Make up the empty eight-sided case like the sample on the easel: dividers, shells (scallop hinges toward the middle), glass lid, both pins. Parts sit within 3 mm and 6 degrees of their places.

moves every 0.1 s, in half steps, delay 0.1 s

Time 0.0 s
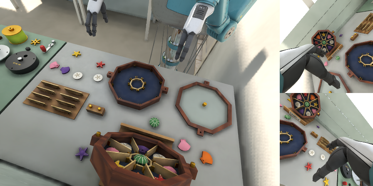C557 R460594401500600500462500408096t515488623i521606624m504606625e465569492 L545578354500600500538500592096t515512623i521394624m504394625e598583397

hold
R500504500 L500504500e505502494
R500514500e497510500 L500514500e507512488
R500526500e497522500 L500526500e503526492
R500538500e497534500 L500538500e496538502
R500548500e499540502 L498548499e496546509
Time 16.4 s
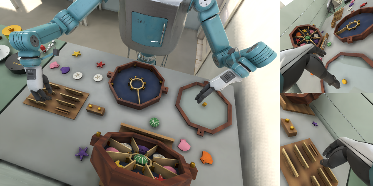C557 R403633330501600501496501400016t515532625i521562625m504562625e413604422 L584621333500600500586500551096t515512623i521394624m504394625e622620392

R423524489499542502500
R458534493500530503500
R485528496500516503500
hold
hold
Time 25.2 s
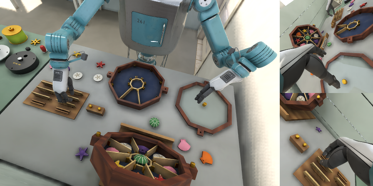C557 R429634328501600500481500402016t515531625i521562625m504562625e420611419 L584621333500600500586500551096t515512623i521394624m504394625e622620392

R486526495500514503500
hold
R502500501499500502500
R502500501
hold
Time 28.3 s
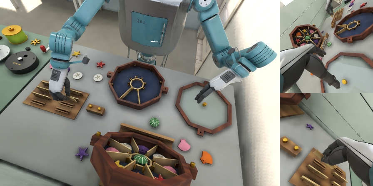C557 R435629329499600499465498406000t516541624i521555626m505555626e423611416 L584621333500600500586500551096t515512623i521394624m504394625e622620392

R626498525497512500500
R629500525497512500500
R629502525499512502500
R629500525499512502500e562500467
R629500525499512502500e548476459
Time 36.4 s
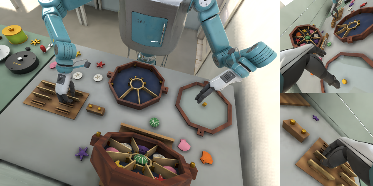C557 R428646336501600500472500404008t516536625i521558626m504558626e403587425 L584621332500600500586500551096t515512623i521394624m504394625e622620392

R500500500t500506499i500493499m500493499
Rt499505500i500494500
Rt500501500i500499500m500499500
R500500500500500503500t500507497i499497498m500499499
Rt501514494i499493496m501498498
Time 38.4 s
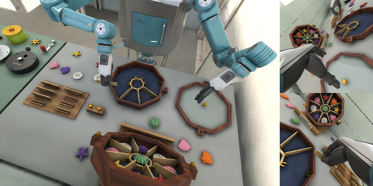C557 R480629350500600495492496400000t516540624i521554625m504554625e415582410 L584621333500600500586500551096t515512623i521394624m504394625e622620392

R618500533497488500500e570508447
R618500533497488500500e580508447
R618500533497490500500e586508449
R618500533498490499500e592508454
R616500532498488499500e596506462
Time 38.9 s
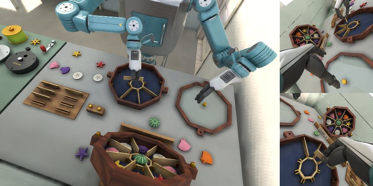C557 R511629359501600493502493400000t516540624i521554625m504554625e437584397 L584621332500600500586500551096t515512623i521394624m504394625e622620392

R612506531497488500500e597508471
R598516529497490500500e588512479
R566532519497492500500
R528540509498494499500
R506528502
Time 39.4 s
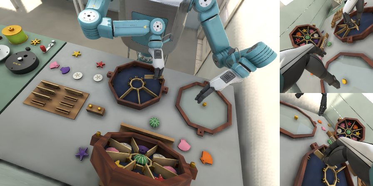C557 R532635365501600491510491401000t516540624i521554625m504554625e455588392 L584621332500600500586500551096t515512623i521394624m504394625e622620392

R500510500500498500500
hold
hold
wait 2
R500504500502498501500
R499508502503494502500
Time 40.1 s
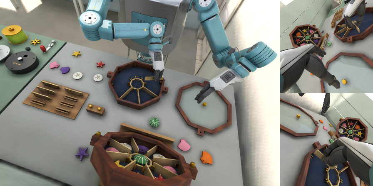C557 R532637365501600492512491401000t516540624i521554625m504554625e455589393 L584621333500600500586500551096t515512623i521394624m504394625e622620392

R499514502503496502500
R502520501
R504522501
R504520501
R503520500
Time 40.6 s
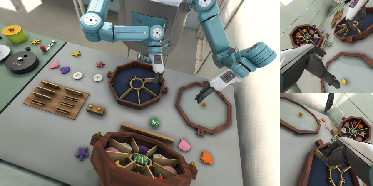C557 R532641366500600493513493401000t516540624i521554625m504554625e455591393 L584621333500600500586500551096t515512623i521394624m504394625e622620392

R500522500
R500522500
R498522499
hold
R500504500
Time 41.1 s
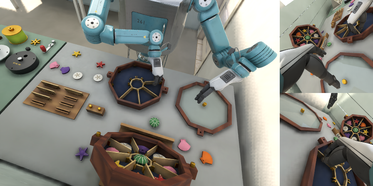C557 R532646365500600493513493401000t516540624i521554625m504554625e455594394 L584621333500600500586500551096t515512623i521394624m504394625e622620392

hold
R500502500
hold
Rt501507498i500495498m500497499
Rt500499500i500499500m500499500
R500502500501500498500i500501500m500501500
Rt500499500i500502500m500502500
R500500500500500500500t500499500i500503500m500503500
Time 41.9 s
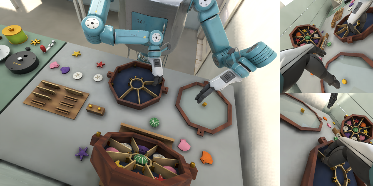C557 R532647366500600493513493401002t515538624i521555625m504555625e455595394 L584621333500600500586500551096t515512623i521394624m504394625e622620392

R500500500499500502500t500498500i500503500m500503500
R500484500t500494500i500505500m500506500e502484497
R500456500e500470493
R485438496500502500500i500503500e485464494
R454438491503508500500t500498500e461466498
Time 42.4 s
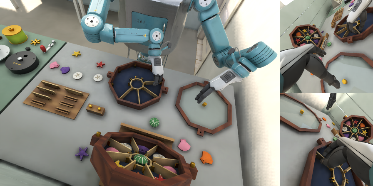C557 R531639365500600493513493401014t515533624i521561625m504562625e454590393 L585621333500600500586500551096t515512623i521394624m504394625e622620392

R420452483503512500500i500501500e434472508
R394476478503514500500e410484523
R381494475503514500500e399490534
R376502475503514500500e399492544
R378502473503514500500e404492551
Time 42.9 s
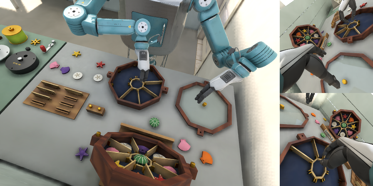C557 R507633360500600495502495400015t515532624i521562625m504562625e431585400 L584621333500600500586500551096t515512623i521394624m504394625e622620392

R378500473503512500500e409490557
R376500475502512501500e417490560
R376500475502514501500e426488562
R376500475503514500500e436488562
R376500475503514500500e443490562
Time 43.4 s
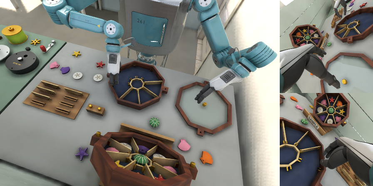C557 R475633353500600497490497401015t515532624i521562625m504562625e410582415 L584621332500600500586500551096t515512623i521394624m504394625e622620392

R376500475500514500500e451490558
R376500475502512501500
R379502474503512500500
R384504475503514500500
R404518481502512501500
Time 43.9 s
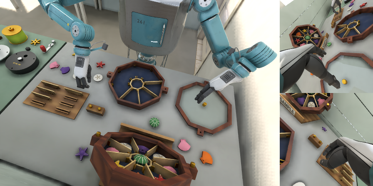C557 R442633347500600499478499402015t515532624i521562625m504562625e400581429 L584621332500600500586500551096t515512623i521394624m504394625e622620392

R440532487502508501500
R470532493500506500500
R490516497
hold
hold
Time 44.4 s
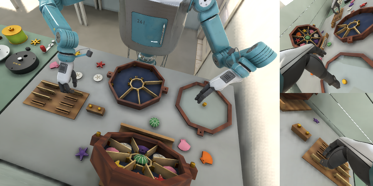C557 R430638344500600500473500404016t515532624i521562625m504562625e399583431 L584621333500600500586500551096t515512623i521394624m504394625e622620392

hold
R500518500
R500534500e504508495
R500540500e505508494
R500532500
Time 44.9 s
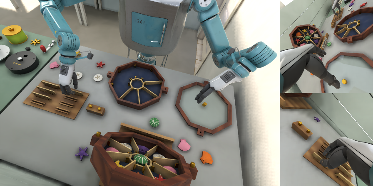C557 R430644344500600500473500404016t515532624i521562625m504562625e400584430 L584621332500600500586500551096t515512623i521394624m504394625e622620392

R502520501500502500500
hold
hold
hold
Rt500504500i500496500m500495500
R498500499498500499500
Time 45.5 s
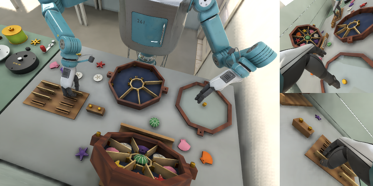C557 R431646344500600500472500404014t515532624i521561625m504561625e400585430 L584621333500600500586500551096t515512623i521394624m504394625e622620392

Rt500504500i500496500m500495500
Rt500504500i500496500m500495500
Ri500496500m500495500
Rt500504500i500495500m500495500
R502500501502500501500t499500500i500495500m500499500
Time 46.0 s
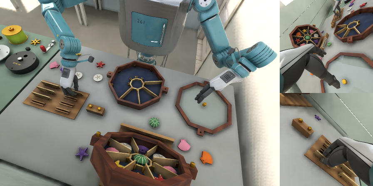C557 R430646344501600499472500404002t515537624i521555625m504554626e400585430 L584621333500600500586500551096t515512623i521394624m504394625e622620392

Rt500501500i500497500m500499499
Rt501507497i500497498m500497498
R500496500t502514495i499494497m500495498
R500474500500498500500t502517494i499492496m501494498
R502446501500494500500i499491496m501494497
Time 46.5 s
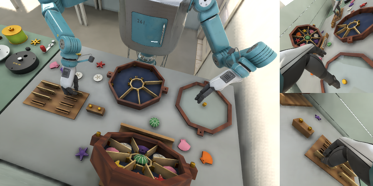C557 R431644344500600500472500404000t515539624i521553625m504553626e400584430 L584621332500600500586500551096t515512623i521394624m504394625e622620392

R518422506497488500500m501493497
R543416512496484499500
R579444522496482499500m500494497
R607480531497482500500e512494477
R622500534497482500500e519500464
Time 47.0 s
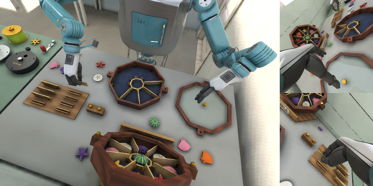C557 R449629349500600496487497401000t516539624i521553625m504553625e400579429 L584621332500600500586500551096t515512623i521394624m504394625e622620392

R625500534496482499500
R625500534496480499500
R624502535497482500500
R619508535496482502500
R607516531497482500500e550514447
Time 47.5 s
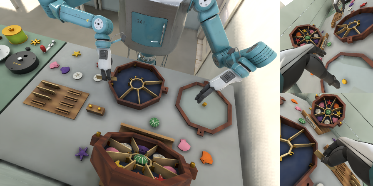C557 R478630358500600493502493400000t516539624i521553625m504553625e410583415 L584621333500600500586500551096t515512623i521394624m504394625e622620392

R570530520497484500500
R530540510497488500500
R508532503
hold
R500502500
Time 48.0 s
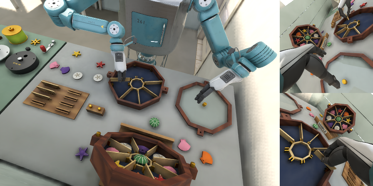C557 R488637360501600491511491401000t516539624i521553625m504553625e414587412 L584621332500600500586500551096t515512623i521394624m504394625e622620392

hold
hold
hold
R501500498502492504500
R504502498506486509500
R504510498504490508500
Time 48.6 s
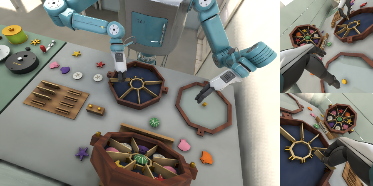C557 R488637360498600493516493402000t516539624i521553625m504553625e415586411 L584621333500600500586500551096t515512623i521394624m504394625e622620392

R500518500
R496522499
R496522499
R497522500
R497522500
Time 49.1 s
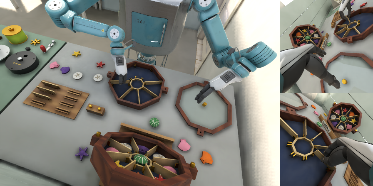C557 R488642360497600494518494402000t516539624i521553625m504553625e415589412 L584621332500600500586500551096t515512623i521394624m504394625e622620392

R500522500
R500520500
R500512500e501500498
R500504500t500514495
hold
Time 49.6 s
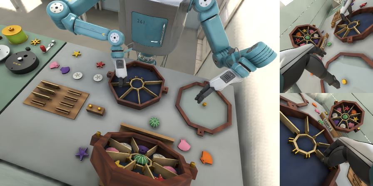C557 R487646360497600493518494402000t516539624i521553625m504553625e415590412 L584621333500600500586500551096t515512623i521394624m504394625e622620392

hold
Rt500511496i500493497m500496498
Rt500504499i500498499m500498499
Rt500499500i500501500m500501500
Rt500499500i500501500m500501500
Rt500498500i500502500m500502500
R500496500t500498500i500502500m500502500
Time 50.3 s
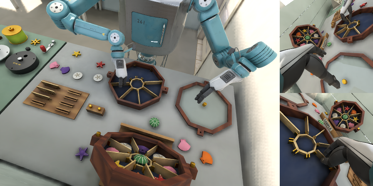C557 R487646360497600493518494402003t515537624i521555625m504555626e415590412 L584621332500600500586500551096t515512623i521394624m504394625e622620392

R500474500t500494500i500505500m500507500
R497450498i500505500m500507500
R475440494500506500500i500505500
R448442486501512498500
R418462479501514498500e457466540
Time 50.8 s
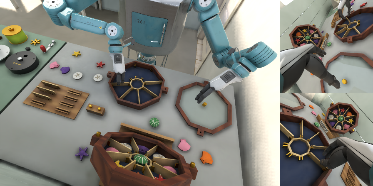C557 R482635359497600494513494401015t515531624i521562625m504562626e412584414 L584621332500600500586500551096t515512623i521394624m504394625e622620392

R396486475503514500500
R386498472503514500500
R384502471502514497500
R383500469501516498500
R384500471501516498500e474490545
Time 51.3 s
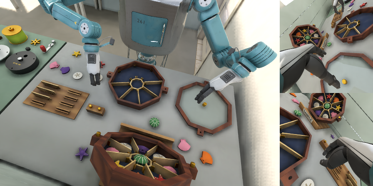C557 R453633351498600496500496400016t515531624i521562625m504562626e400580428 L584621332500600500586500551096t515512623i521394624m504394625e622620392

R384500471501514498500e480486537
R384500471501514498500
R384500471503516500500
R384500471503516500500
R384500471500514500500
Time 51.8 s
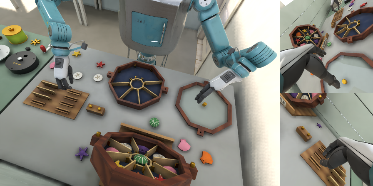C557 R423633343499600499486499401016t515531624i521562625m504562626e397578435 L584621333500600500586500551096t515512623i521394624m504394625e622620392

R386500472500514500500
R390506473501514498500
R402512474503514500500e509500482
R430524483502512501500e508502479
R461532488500508500500
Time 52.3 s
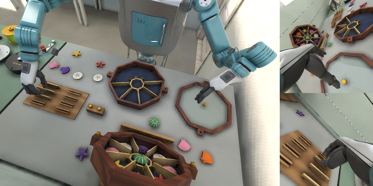C557 R396635337500600500475500403016t515531624i521562625m504562626e398579432 L584621332500600500586500551096t515512623i521394624m504394625e622620392

R484524495
R496510499499502502500
hold
hold
hold
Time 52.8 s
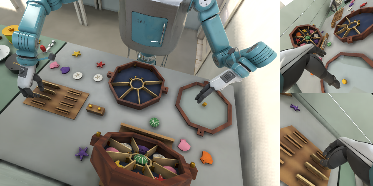C557 R394639336500600500473500404016t515531624i521562625m504562626e398580432 L584621333500600500586500551096t515512623i521394624m504394625e622620392

R500516500
R500534500
R498540499
R498532499
R500518500
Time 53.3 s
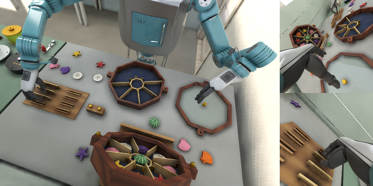C557 R394646336500600500473500404016t515531624i521562625m504562626e399583431 L584621332500600500586500551096t515512623i521394624m504394625e622620392

hold
hold
hold
R500500500501502498500t500505500i500496500m500494499
R500500500500502497500
Ri500496500m500495500
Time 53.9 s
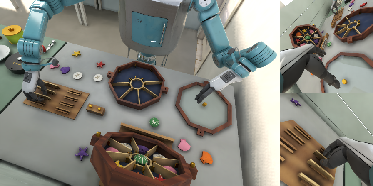C557 R394646336501600500472500404009t515535624i521560625m504558625e399584431 L584621332500600500586500551096t515512623i521394624m504394625e622620392

Rt500504500i500496500m500496500
Rt500504500i500496500m500496500
Rt500504500i500496500m500495500
Rt500499500i500495500m500499500
R500500500502500501500i500495500
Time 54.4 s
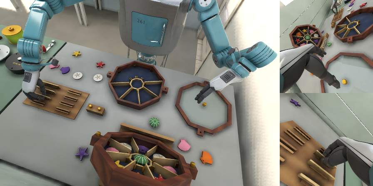C557 R394646336501600500472500404002t515537625i521554626m504554626e399584431 L584621333500600500586500551096t515512623i521394624m504394625e622620392

Rt500507498i500498499m500497499
R501496498t501515495i500495497m500495498
R500474500499496502500t502519493i499493496m500494497
R504446501499492502500t502517494i499491496
R517424508498484499500
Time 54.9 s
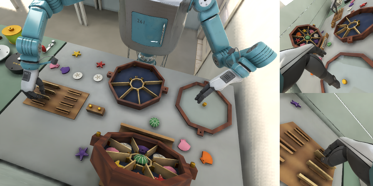C557 R394641336500600500474500403000t516540624i521554625m503553625e399582432 L584621332500600500586500551096t515512623i521394624m504394625e622620392

R538416513500476497500t501515495m501494497
R569444525498472499500e485474526
R599478535498472499500
R614498541500472497500
R619500542500472497500
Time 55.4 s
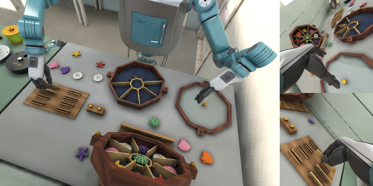C557 R414629343501600498498498400000t516540624i521554625m504553625e395577438 L584621332500600500586500551096t515512623i521394624m504394625e622620392

R619502542500474497500
R619502542498474499500
R617500541498472499500e503498492
R617500541500472497500e506498485
R617500541500474497500e510504477
